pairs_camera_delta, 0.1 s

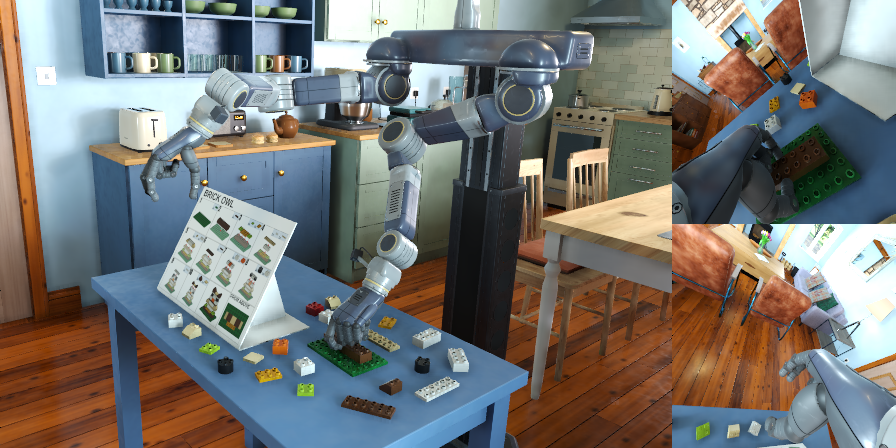R -330 -62 1248, -3 96 28, -96 5 -29, 60, tips 15 10 124, 24 84 125, 6 84 125, -10 40 67, -21 39 60. L 24 266 1314, -4 96 29, 79 -15 59, 16, tips 17 -25 107, 17 -67 109, 6 -45 63, -10 -43 56, -22 -42 51. Base. Camera 641, 3 -96 -28

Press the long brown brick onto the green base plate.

R: position x=+0 y=-1 z=+0 rotation rx=+0.0 ry=+0.0 rz=+0.1 grip=+1 thumb thumb_x=+0 thumb_y=+0 thumb_z=+0 index index_x=+0 index_y=+1 index_z=+0 middle middle_x=+0 middle_y=+0 middle_z=+0 little little_x=+0 little_y=+0 little_z=+0 | L: position x=+0 y=+1 z=+1 rotation rx=+0.0 ry=-0.1 rz=+0.0 grip=-15 thumb thumb_x=+0 thumb_y=-10 thumb_z=-5 index index_x=+2 index_y=+12 index_z=-6 middle middle_x=+0 middle_y=+0 middle_z=+0 ring ring_x=+0 ring_y=+0 ring_z=+0 little little_x=+0 little_y=+0 little_z=+0 | base forward=+0 left=+0 turn_left=+0.0
